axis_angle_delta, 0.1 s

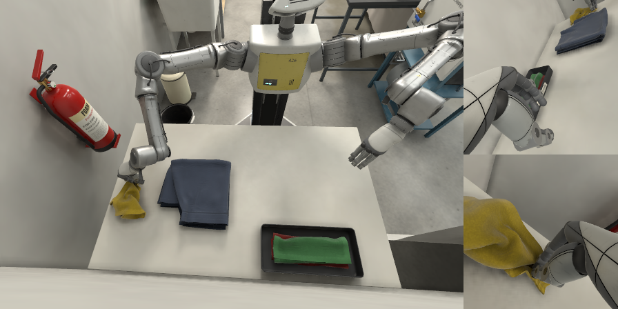R 632 -658 18, 0 -2 -100, 3 -100 2, 0, tips 18 48 134, 20 57 136, 5 48 133, -11 51 131. L 595 241 222, 7 -8 -99, -63 77 -10, 40, tips 14 -23 134, 25 -79 135, 7 -79 135, -11 -79 131. Base. Camera 984 -165 919, -48 -6 -87, -5 100 -4

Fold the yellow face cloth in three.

right position: 0.0 0.0 -0.3; rotation: 0.20 0.97 -0.10 0.2; thumb: 0.3 2.7 -1.3; index: 0.1 -1.7 -0.8; middle: 0.0 -0.5 -0.3; ring: 0.0 0.0 0.0
left position: 0.0 -0.1 0.0; gripper: 4.0; thumb: 0.0 0.0 0.0; middle: 0.0 0.0 0.0
base: 0.0 0.0 0.0
